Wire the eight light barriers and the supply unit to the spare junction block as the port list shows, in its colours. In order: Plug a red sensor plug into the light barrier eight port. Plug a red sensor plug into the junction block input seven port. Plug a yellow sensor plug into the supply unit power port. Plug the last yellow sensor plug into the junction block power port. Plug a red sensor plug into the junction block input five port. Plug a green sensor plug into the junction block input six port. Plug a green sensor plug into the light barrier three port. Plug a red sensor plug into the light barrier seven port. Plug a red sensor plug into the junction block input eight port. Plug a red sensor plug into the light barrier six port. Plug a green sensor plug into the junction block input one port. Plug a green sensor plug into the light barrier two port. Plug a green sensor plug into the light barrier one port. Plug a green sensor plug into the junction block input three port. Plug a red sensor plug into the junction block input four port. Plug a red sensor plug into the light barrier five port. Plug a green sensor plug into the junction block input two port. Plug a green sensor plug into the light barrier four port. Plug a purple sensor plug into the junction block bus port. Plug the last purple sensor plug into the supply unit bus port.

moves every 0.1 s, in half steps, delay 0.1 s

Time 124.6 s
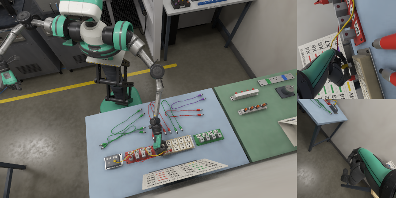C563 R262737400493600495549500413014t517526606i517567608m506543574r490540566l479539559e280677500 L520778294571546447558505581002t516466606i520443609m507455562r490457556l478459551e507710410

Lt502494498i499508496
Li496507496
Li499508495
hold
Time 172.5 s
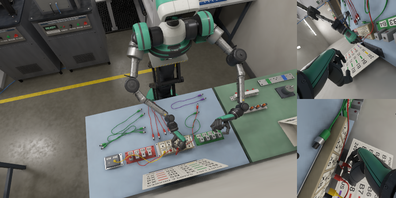C563 R540778298475547415596503473003t519533607i518557608m506545562r490543556l478542551e466716388 L600741314474517405596499473015t517474606i518433607m506457574r490460566l479461560e637704431

R501504504
R501504507t500508496i501493497
R500506506t501510495i502491496
R498508504t501511494i502490495
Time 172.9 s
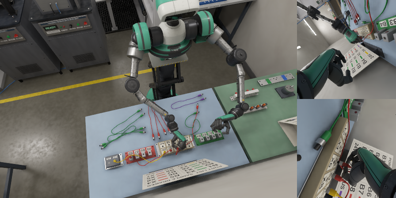C563 R540779299475547415596503473003t518533607i518558608m506545562r490543556l478542551e466716388 L600741314474517405596499473015t517474606i518433607m506457574r490460566l479461560e637704431

R497510503t501512494i502489494
R497510503t502513493i502487493
hold
Ri502487492
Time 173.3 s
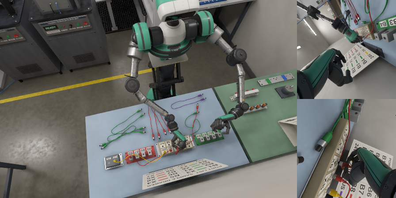C563 R540779299475547415596503473002t518534606i520558609m506545562r490543556l478542551e466717388 L600741315474517405596500473015t517474606i518433607m506457574r490460566l479461560e637704432

Ri500486491
hold
Rt503515492i501483489
R500500500500500497500t504520488i505480486
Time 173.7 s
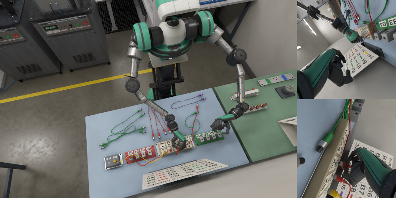C563 R540780299475547415596503473002t517534606i518558608m506545562r490543556l478542551e466717388 L600741314474517405596500473015t517474606i518433607m506457574r490460566l479461560e637704431

R501496499t504521487i505479485
R500496497499500496500
Rt503518490i504482488
R497502500
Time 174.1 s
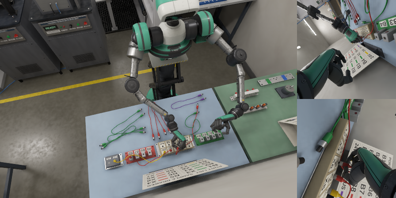C563 R540780299476547415596501473002t517534606i518558608m506545562r490543556l478542551e466718389 L600741314474518405596500473015t517474606i518433607m506457574r490460566l479461560e637704431

R496508501499500499500t503517491i504483489
R494516503t503513494i503487492m500500499r500501499
R494522503t503512494
R494530503t503514493i503485491
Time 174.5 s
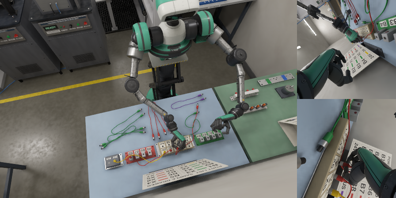C563 R540780299476546415596499473002t517534606i518558608m506545562r490543555l478542551e466719389 L600740315474517405596499473015t517474606i518433607m506457574r490460566l479461560e637704432

R493534501t504517491i504483489m500500501
Rt505518490i504481487
R493518501t505520488i505479485
R496508501t504521488i505478485r500500501
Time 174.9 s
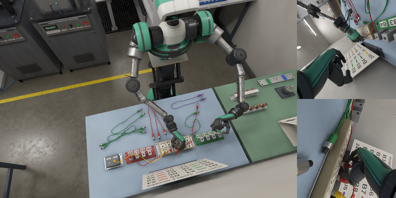C563 R540782299477546415596499473002t516535605i518558608m506545563r490543555l478542551e467720390 L600740315474517405596499473015t517474606i518433607m506457574r490460566l479461560e637704431

R500500500
R501494499t504521487
R501490499
R501490499t503520488i504480486
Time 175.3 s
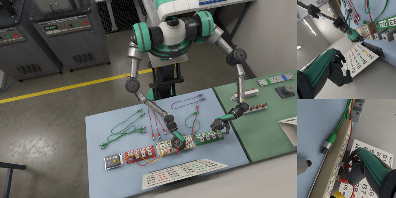C563 R540782299476547415596500473002t517534606i518558609m506545563r490543556l478542551e466719390 L600741314474518405596500473015t517474606i518433607m506457574r490460566l479461560e637704431

R501490499t503521487
Rt503522486i505479484
hold
hold
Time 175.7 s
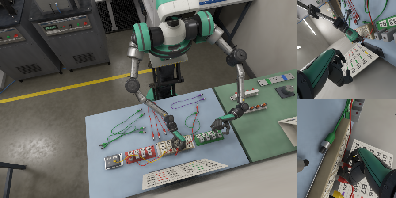C563 R540781299476547415596500473002t518534606i519557609m506545563r490543556l478542551e466719389 L600741314474518405596500473015t517474606i518433607m506457574r490460566l479461560e637704431

hold
hold
hold
hold
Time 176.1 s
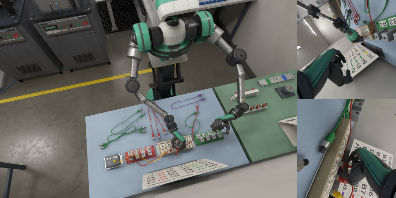C563 R540781299476547415596500473002t518534606i518557609m506545563r490543556l478542551e466719389 L600741314474518405596499473015t517474606i518433607m506457574r490460566l479461560e637704431

hold
Rt501515491i503486491
R501496501t500504498i501496498
Rt500499500i500501500
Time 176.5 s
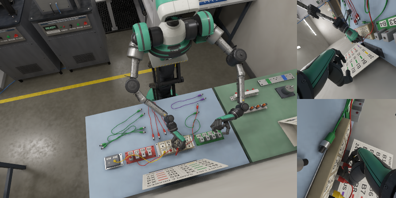C563 R540781299476547415596500473002t518534606i519557609m506545563r490543556l478542551e466719389 L600741314474518405596499473015t517474606i518433607m506457574r490460566l479461560e637704431

Rt500498500
Rt500498500i500502500
R500500503t500498499i500502499
R499490501t499494500i499508499m500499503r500499502l500499501
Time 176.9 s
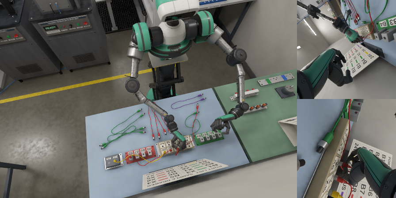C563 R540780299476547415596500473006t518531607i518560609m506545563r490543556l478542551e466719389 L600741314474517405596499473015t517474606i518433607m506457574r490460566l479461560e637704431

R500476503t499493500i499508499m500499506r500498506l501497503
R502456509504500499500t499496500r500499504l501498505e478468485
R505440520510500496500m500500506r500497504
R511426539517500495500t500501500m500500505r500498504l500500502
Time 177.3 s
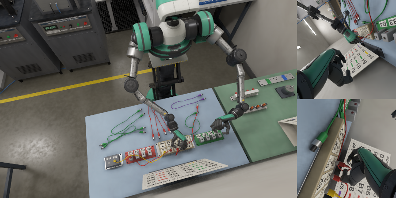C563 R541774300477548416596500473015t517525606i517567608m506544568r490542561l479539555e462713387 L600741314474517405596500473015t517474606i518433607m506457574r490460566l479461560e637704431

R516424560522500494500m500499505r500499505l500500503
R523436579524500494500
R524454586526500493500l500500503
R520470571520500495500e483474496
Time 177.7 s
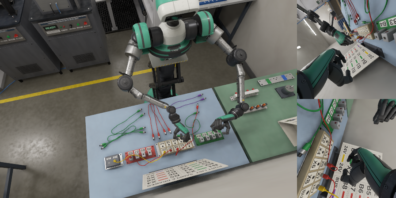C563 R544761313479561424596499473014t517526607i517568608m506543574r490540566l479539558e455705385 L600741314474517405596499473015t517474606i518433607m506457574r490460566l479461560e637704432

R513484547514500498500
R507494523
hold
hold
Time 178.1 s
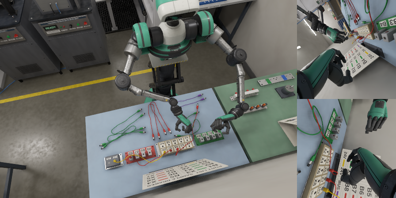C563 R547758322480568429596500473014t517526607i517568608m506543574r490540566l478539559e454703385 L600741314474517405596500473015t517474606i518433607m506457574r490460566l479461560e637704432

hold
B499502502
B498507507
B495515515
B492522523
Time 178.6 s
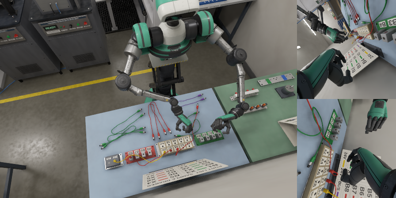C563 R550758323482568429597500475014t517526607i517568608m506543574r490540566l478539559e458703385 L603741316475518405597499475015t517474606i518433607m506457574r490460566l479461560e640704435

B488530530
R507496507 B486536537
R503496506500500500500 B484541542
B483544546
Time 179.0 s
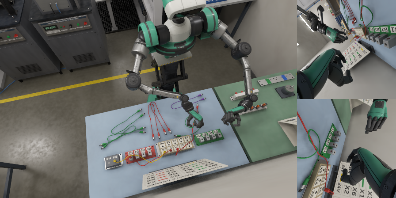C563 R575758334488568428599500484014t517526607i517568608m506543574r490540566l478539559e479703387 L629741332484518403599499484015t517474606i518433607m506457574r490460566l479461560e655704456

B481547549
B480548551
B480548550
B481547549
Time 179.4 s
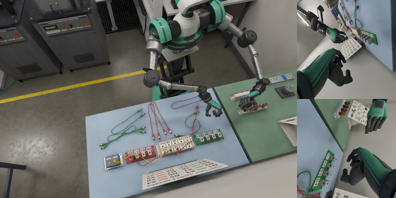C563 R610758354498568427600500498014t517526607i517568608m506543574r490540566l478539559e508703393 L663741360498518402600500498015t517474606i518433607m506457574r490460566l479461560e672704487

B483545546
B485541542
B487535536
B489528530
